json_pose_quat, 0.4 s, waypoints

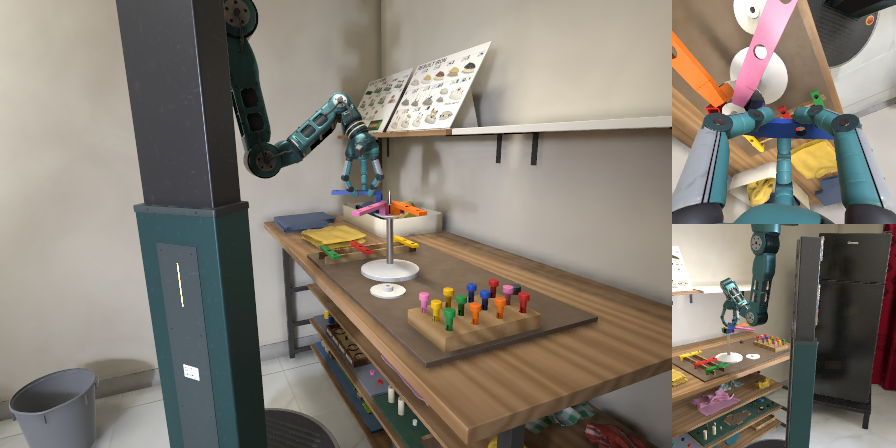R 272 -254 254, 3 1 -100, 22 97 1, 31, tips 0 -24 151, 19 11 151, -23 13 152. Base. Camera -741 -651 401, 88 42 -21, 43 -90 -3
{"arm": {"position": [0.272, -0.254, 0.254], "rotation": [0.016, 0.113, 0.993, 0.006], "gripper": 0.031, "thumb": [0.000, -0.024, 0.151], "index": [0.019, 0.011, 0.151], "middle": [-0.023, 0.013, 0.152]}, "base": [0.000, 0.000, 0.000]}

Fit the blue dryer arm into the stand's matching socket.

{"arm": {"position": [0.273, -0.254, 0.242], "rotation": [0.016, 0.118, 0.993, 0.006], "gripper": 0.014, "thumb": [0.000, -0.019, 0.150], "index": [0.013, 0.007, 0.149], "middle": [-0.013, 0.008, 0.149]}}
